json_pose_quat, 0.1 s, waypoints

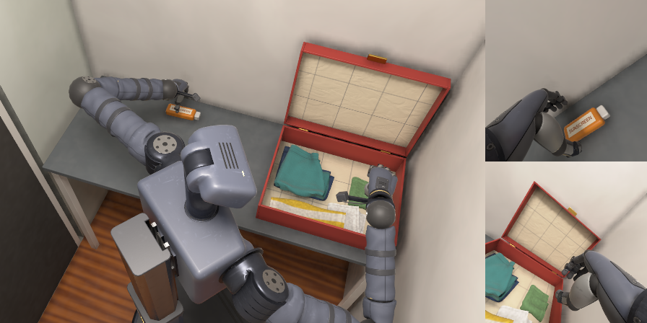R 565 -111 343, 34 26 -90, 71 56 43, 31, tips 15 24 124, 21 69 125, 4 70 126, -13 71 122, -27 72 109. L 340 639 97, 2 8 -100, -74 -67 -7, 78, tips 15 0 124, 21 -94 125, 4 -93 125, -13 -94 122, -28 -95 107. Base. Camera -203 -426 1484, 36 42 -83, 83 -56 7
{"right": {"position": [0.565, -0.111, 0.343], "rotation": [0.096, 0.427, 0.877, 0.197], "gripper": 0.031, "thumb": [0.015, 0.024, 0.124], "index": [0.021, 0.069, 0.125], "middle": [0.004, 0.070, 0.126], "ring": [-0.013, 0.071, 0.122], "little": [-0.027, 0.072, 0.109]}, "left": {"position": [0.340, 0.639, 0.097], "rotation": [0.042, -0.913, 0.406, 0.010], "gripper": 0.078, "thumb": [0.015, 0.000, 0.124], "index": [0.021, -0.094, 0.125], "middle": [0.004, -0.093, 0.125], "ring": [-0.013, -0.094, 0.122], "little": [-0.028, -0.095, 0.107]}, "base": [0.000, 0.000, 0.000]}

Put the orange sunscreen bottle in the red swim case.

{"right": {"position": [0.564, -0.111, 0.343], "rotation": [0.093, 0.427, 0.878, 0.194], "thumb": [0.015, 0.023, 0.125], "index": [0.021, 0.070, 0.125], "middle": [0.004, 0.069, 0.125], "little": [-0.027, 0.073, 0.109]}, "left": {"position": [0.341, 0.640, 0.095], "middle": [0.004, -0.094, 0.125], "little": [-0.027, -0.095, 0.107]}}
